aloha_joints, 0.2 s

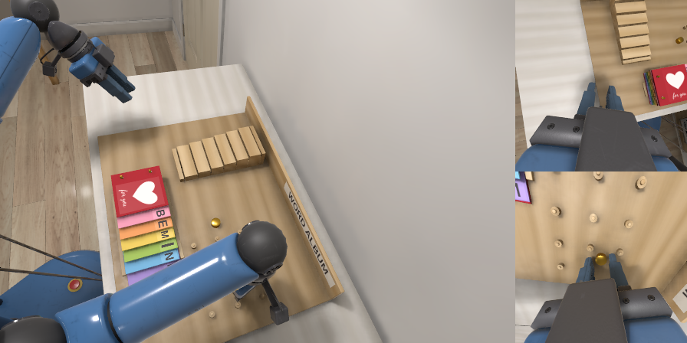R joints -7 22 81 0 -103 -103, 563 -156 35, 0 0 -100, 94 34 0, 30. L joints 38 -8 131 30 -102 -47, 414 342 143, 54 -20 -82, -34 -94 0, 24. Torso joints 683. Base. Camera 444 -284 692, 30 49 -82, 93 -34 14
[0.670, -0.133, 2.291, 0.519, -1.778, -0.812, 0.25, -0.122, 0.383, 1.413, 0.002, -1.799, -1.796, 0.32, 0.683, 0.000, 0.000, 0.000]

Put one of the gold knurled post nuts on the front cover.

[0.670, -0.133, 2.290, 0.519, -1.778, -0.813, 0.25, -0.123, 0.376, 1.391, 0.002, -1.768, -1.796, 0.32, 0.683, 0.000, 0.000, 0.000]
